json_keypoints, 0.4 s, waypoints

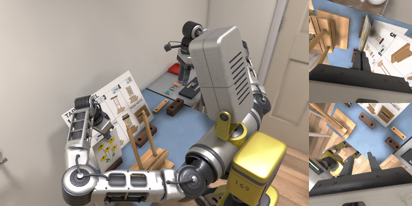R 337 -132 1141, 1 25 -97, 83 -55 -14, 42. L 454 214 1004, 3 -26 -97, 100 10 0, 3. Base. Camera -173 549 1722, 55 -54 -64, -73 -68 -5
{"right": {"points": [336.6, -162.2, 1257.2, 311.9, -115.2, 1145.2, 363.0, -148.9, 1136.8]}, "left": {"points": [450.7, 245.0, 1119.7, 465.1, 215.2, 1003.8, 442.3, 212.9, 1003.8]}, "base": [0.0, 0.0, 0.000]}

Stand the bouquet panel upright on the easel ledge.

{"left": {"points": [450.8, 245.4, 1140.5, 463.8, 215.3, 1024.7, 443.9, 213.3, 1024.7]}}
